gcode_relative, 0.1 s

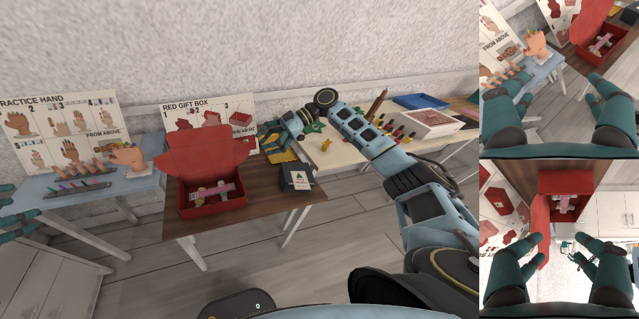R 518 -211 231, 1 83 -56, -100 1 0, 46, tips 19 -31 131, 19 31 131, -19 31 131, -19 -31 131. L 399 384 280, 62 -49 -61, -70 -70 -14, 85, tips 19 50 131, 19 -51 131, -19 -51 131, -19 51 131. Base. Head -15 46. Camera 131 -20 586, 67 -18 -72, -26 -97 0

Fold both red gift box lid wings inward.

T1 G91 G1 X9.9 Y-0.2 Z-5.3 A0.1 B0.0 C0.5 S46.3
T2 G91 G1 X0.0 Y0.0 Z0.0 A0.0 B0.0 C0.0 S65.2
T2 M100 (thumb) 0.0 -3.2 0.1
T2 M100 (index) 0.0 2.7 0.0
T2 M100 (middle) 0.0 2.7 0.0
T2 M100 (ring) 0.0 -2.7 0.0
